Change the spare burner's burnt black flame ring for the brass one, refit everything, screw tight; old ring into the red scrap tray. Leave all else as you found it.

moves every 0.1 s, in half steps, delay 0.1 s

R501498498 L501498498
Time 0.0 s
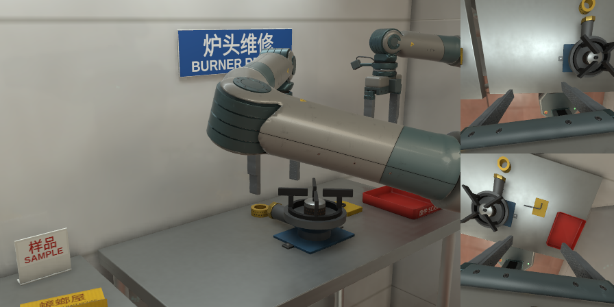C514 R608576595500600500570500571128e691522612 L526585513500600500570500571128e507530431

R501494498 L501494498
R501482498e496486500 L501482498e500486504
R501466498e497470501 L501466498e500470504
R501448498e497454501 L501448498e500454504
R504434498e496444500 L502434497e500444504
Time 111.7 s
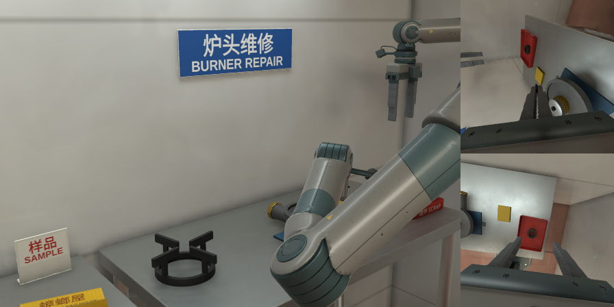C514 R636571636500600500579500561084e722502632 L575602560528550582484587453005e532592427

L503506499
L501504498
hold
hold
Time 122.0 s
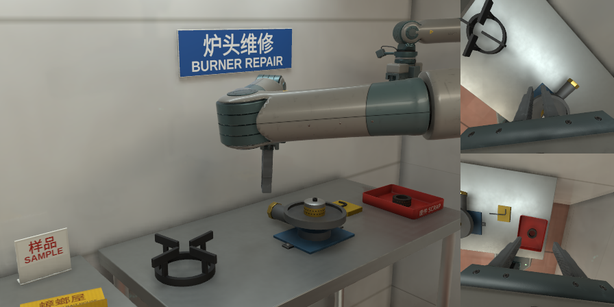C514 R636571636500600500579500561084e722502632 L518603555499600502506498600020e508539469

L370510417496546500500
L372512418497544501500e495490433
L372512418499544502500
L370512417499544502500
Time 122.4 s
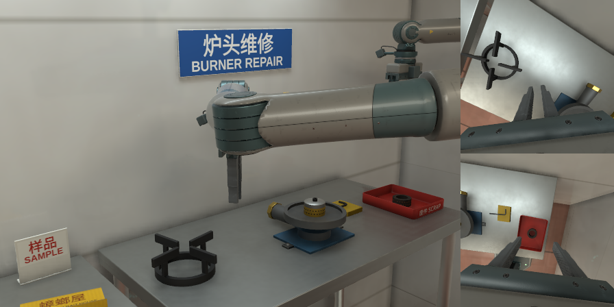C514 R636571636500600500579500561084e722502632 L497605542500600500530499595020e507538457

L370512417499544502500
L370514417499544502500
L377528424500542500500
L392550431502538501500
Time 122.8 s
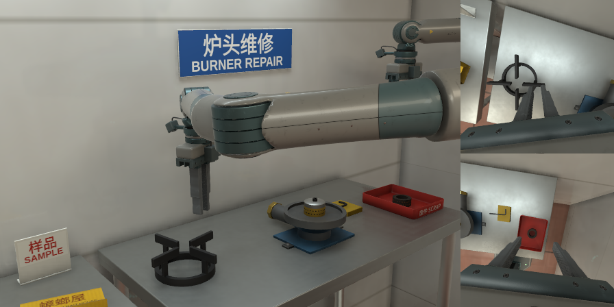C514 R636571636500600500579500561084e722502632 L479608531501600500550500587020e507537450

L419564448501528503500
L450566466501518503500
L477552483
L492530495
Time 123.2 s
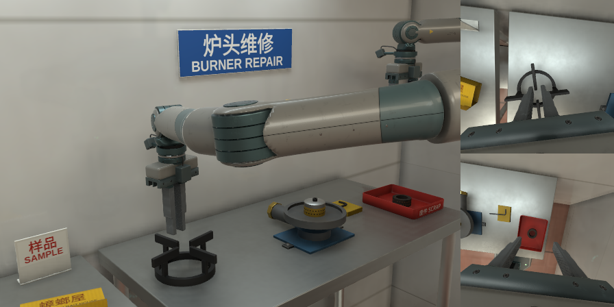C514 R636571636500600500579500561084e722502632 L466617522501600501562499578020e508540448

L499512497499502502500
hold
hold
hold
hold
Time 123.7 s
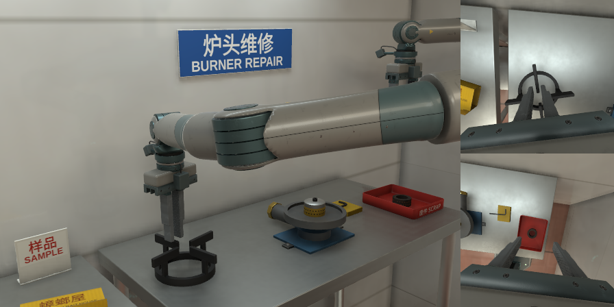C514 R636571636500600500579500561084e722502632 L465620522500600500563500578020e508542448

hold
L505496503
hold
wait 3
L503512499
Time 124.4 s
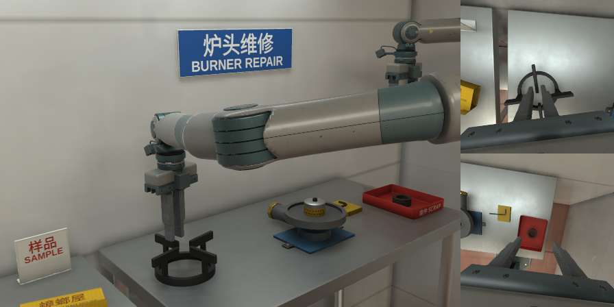C514 R636571636500600500579500561084e722502632 L466620522500600500563500578020e508542448

L503528499
L502540497
L502540497
L502528497
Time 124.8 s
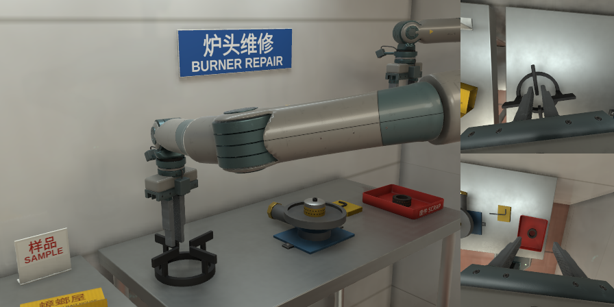C514 R636571636500600500579500561084e722502632 L466624522500600500563500578020e508543449

hold
hold
hold
hold
L501498498500500500480
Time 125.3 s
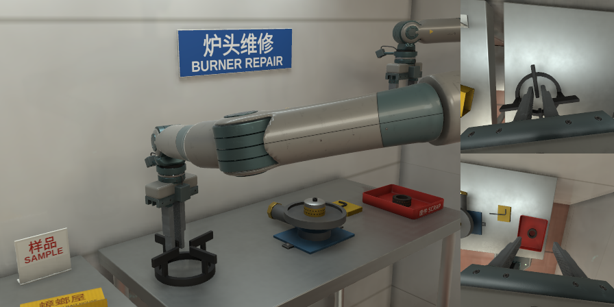C514 R636571636500600500579500561084e722502632 L466627522500600500563500578020e508545449

hold
hold
L503498499
L503486499
L503466499
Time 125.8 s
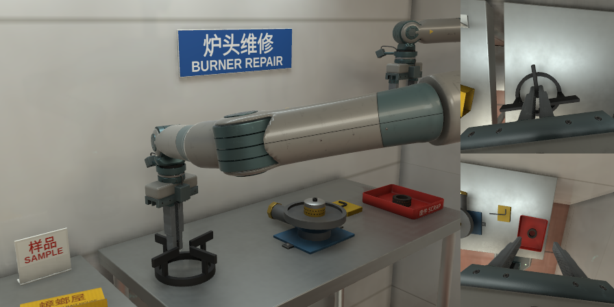C514 R636571636500600500579500561084e722502632 L466627522500600500563500578009e508545449

L503432499
L503392499
L510358504500502500500
L522346510500506500500
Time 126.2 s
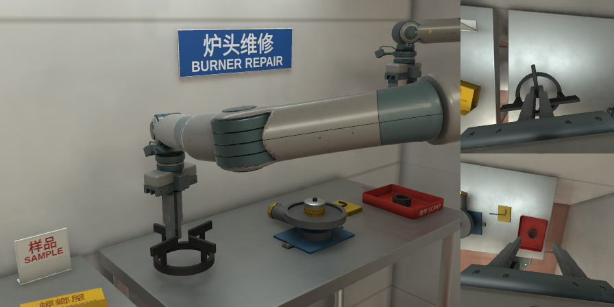C514 R636570636500600500579500561084e722502632 L465615522500600500563500577009e508540447

L545360522500514500500e496448507
L577388539498522499500e498456515
L604424552498530499500
L625452565498536499500
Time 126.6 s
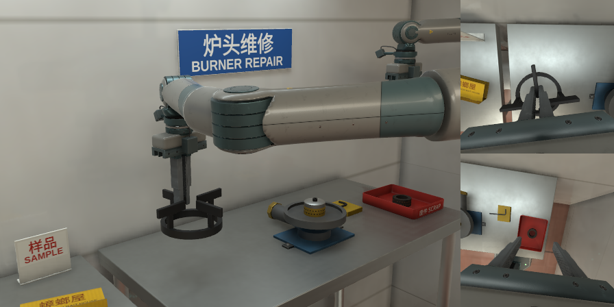C514 R636571636500600500579500561084e722502632 L473598526499600501569500572009e507534447

L634474569498540499500
L637484571498542499500
L640490570499542497500
L639490569499542497500
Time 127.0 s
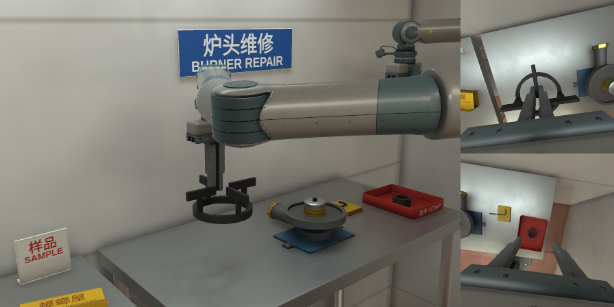C514 R636571636500600500579500561084e722502632 L496595539499600501585501553009e507533454

L640492570499542497500
L637490571498542499500e506500584
L637492571498542499500e509500594
L637490571498542499500e512496600
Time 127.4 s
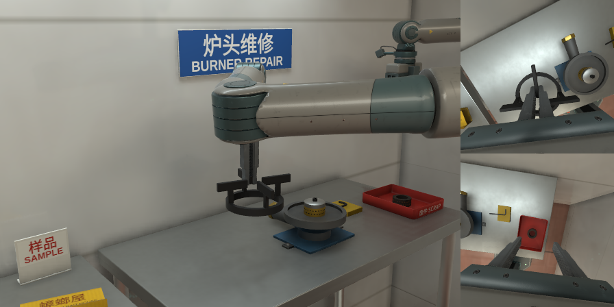C514 R636570636500600500579500561084e722501632 L517594551499600501595500532009e507533465

L639492569498542499500e518502609
L639490569498542499500e524502615
L639490569498542499500e529500615
L637494568498542499500e535500620
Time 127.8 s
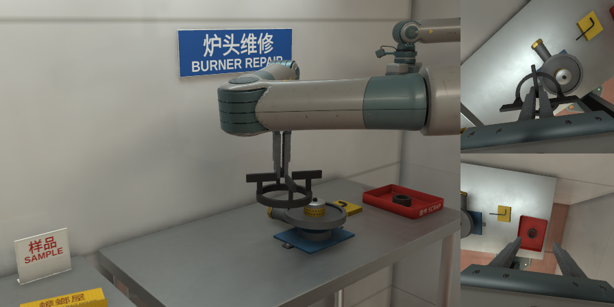C514 R636570636500600500579500561084e722502632 L536594561500600501599500512009e509534477

L625508561498538499500e537510609
L603530551498532499500e535520591
L572552532498522499500e529532566
L540558516e518536535
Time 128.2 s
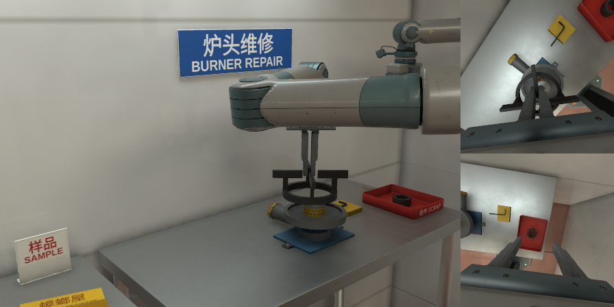C514 R637571637500600500579500561084e722502632 L555598571500600501600500492009e514535494

L518544505e509528515
L506524499e507516512
Le505508508
hold
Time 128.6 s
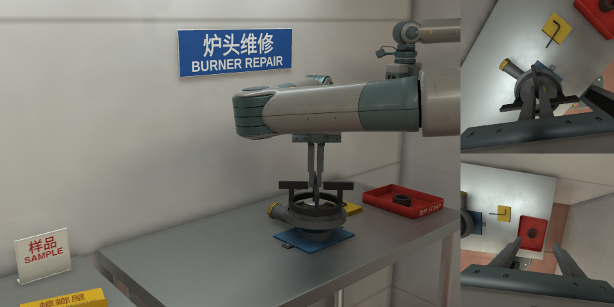C514 R636571636500600500579500561084e722502632 L558605573501600501599500489009e516540498

hold
hold
L500492496497500501500
L500494496496500502500
L499498494493500503500
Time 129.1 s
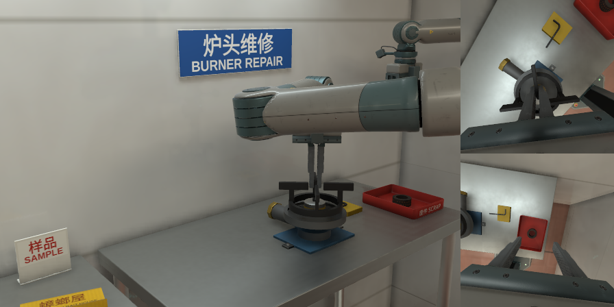C514 R636571636500600500579500561084e722502632 L558606573500600500599500488009e516540498

L498504496492500502500
L498510496
L498512496
L500514496
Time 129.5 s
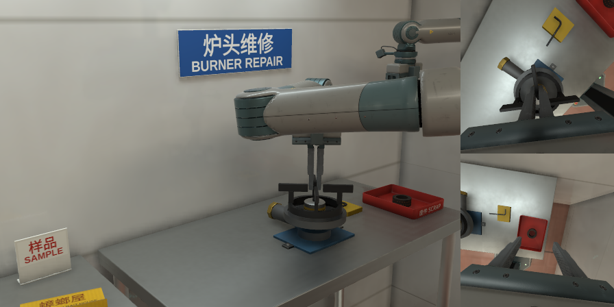C514 R637571637500600500579500561084e722502632 L558608573500600497599500488009e517541499

L500510496
hold
hold
hold
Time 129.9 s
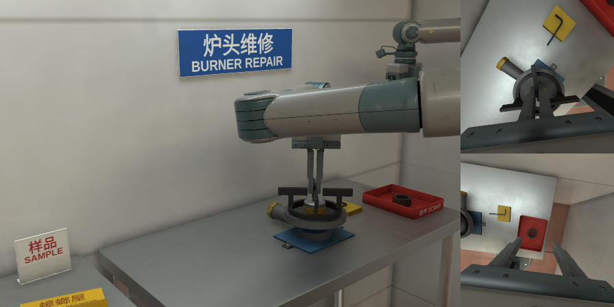C514 R637571636500600500579500561084e722502632 L558610572500600498599500488009e517542499

hold
L500502496500500500540
L500502496500500500540
L500502496497500501540
L501500498497500501518
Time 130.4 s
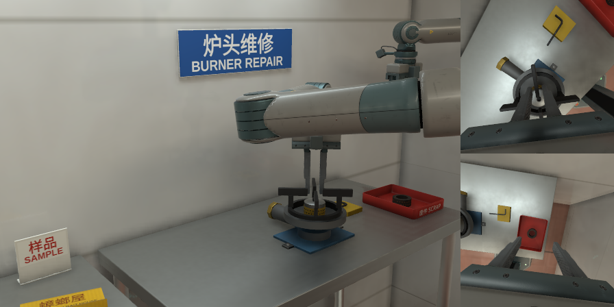C514 R637571636500600500579500561084e722502632 L558610572500600499599500489042e517543499

hold
hold
L499488497
L500470496
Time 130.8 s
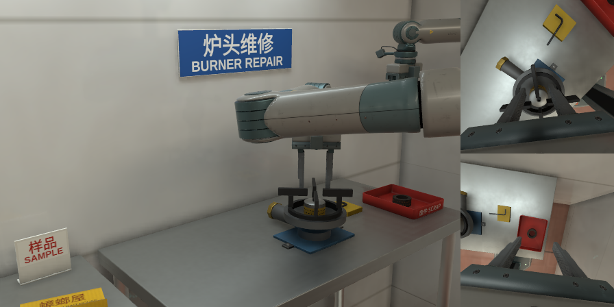C514 R637571637500600500579500561084e722502632 L558610572500600497599500488060e517543499

L500444493
L497416486
L491402466
L483406434502498501500
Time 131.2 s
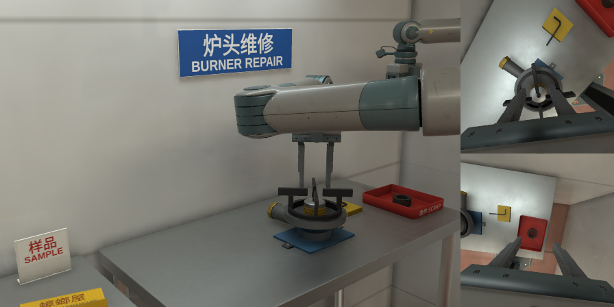C514 R637571636500600500579500561084e722502632 L558603572500600497599500488060e517539499

L475418406502496501500
L468430387501494498500e462458395
L463438379501494498500e466466386
L462440377e470468379
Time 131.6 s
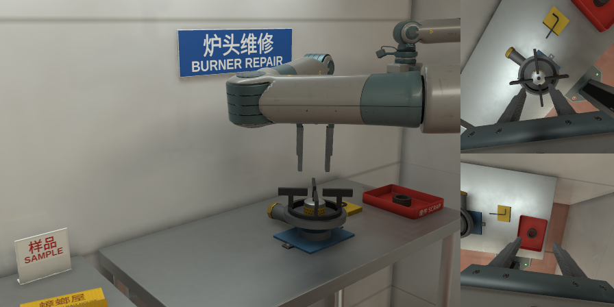C514 R637571636499600500579501561084e722502632 L554589560499600499600501490060e512531488

L466444379500496500500
L467446384500494500500
L473454400
L479464421
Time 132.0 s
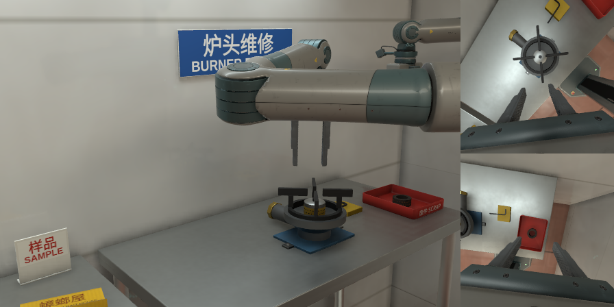C514 R636571636500600500579501561084e722502632 L548580541499600500600501493060e507526468

L487476446
L493486470
hold
hold
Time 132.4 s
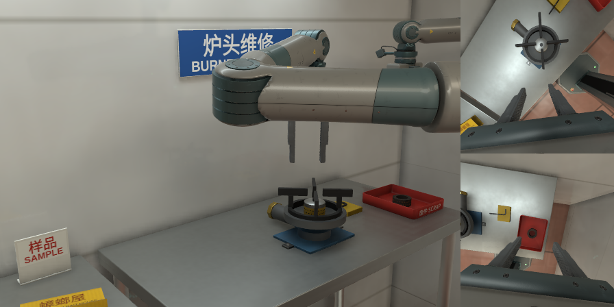C514 R636571636500600500579500561084e722502632 L546576531500600500600500494060e507525457

hold
hold
L501498498500498500500
hold
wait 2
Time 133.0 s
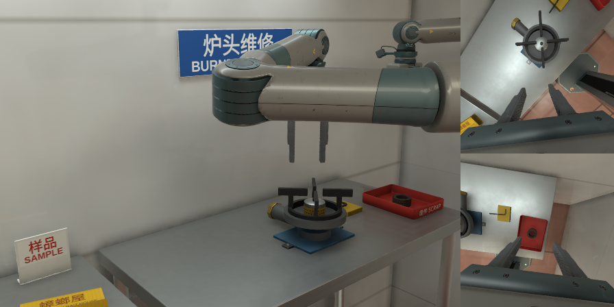C514 R636571636500600500579500561084e722502632 L545576530500600499600500495060e507524457

hold
hold
hold
hold
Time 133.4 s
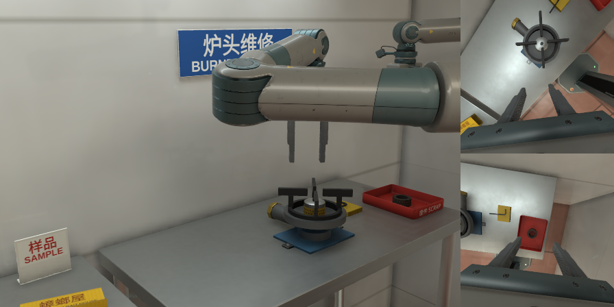C514 R636571636500600500579500561084e722502632 L545576530500600499600500495060e507524457

hold
hold
hold
hold
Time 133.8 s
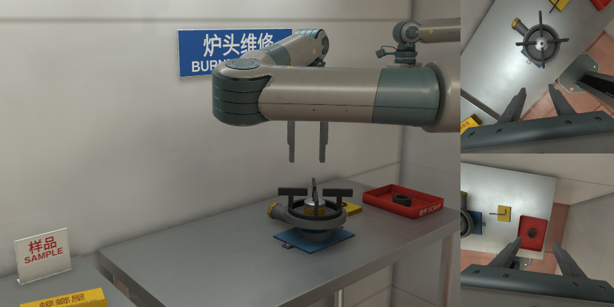C514 R636571636500600500579500561084e722502632 L545576530500600499600500495060e507524457

done
